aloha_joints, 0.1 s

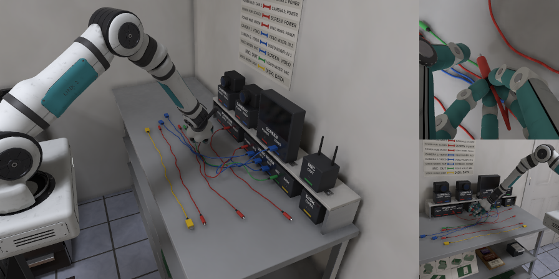R joints -25 53 94 94 23 56, 647 384 84, 31 58 -75, -36 -66 -66, 30, tips 0 -44 147, 11 -2 147, 7 10 148, -6 10 149, -7 -1 146. Torso joints 790. Base. Camera 247 -626 755, 34 78 -53, 92 -40 0
[-0.438, 0.916, 1.643, 1.648, 0.402, 0.985, 0.19, 0.000, -0.044, 0.147, 0.011, -0.002, 0.147, 0.007, 0.010, 0.148, -0.006, 0.010, 0.149, -0.007, -0.001, 0.146, 0.790, 0.000, 0.000, 0.000]

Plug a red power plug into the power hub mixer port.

[-0.504, 0.882, 1.653, 1.628, 0.243, 1.158, 0.09, 0.000, -0.044, 0.147, -0.005, 0.002, 0.138, 0.004, 0.006, 0.146, -0.005, 0.006, 0.146, 0.008, 0.005, 0.134, 0.790, 0.000, 0.000, 0.000]
